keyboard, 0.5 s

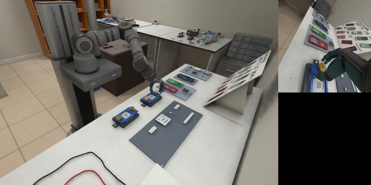R 118 474 671, 0 100 0, 96 0 26, 37, tips 13 14 104, 20 64 105, 5 64 106. Base. Camera 1315, 2 59 81, 100 -4 0

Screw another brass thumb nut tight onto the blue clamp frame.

> x12 thumb 0 6 0 index 0 -7 0 middle 0 -9 -1
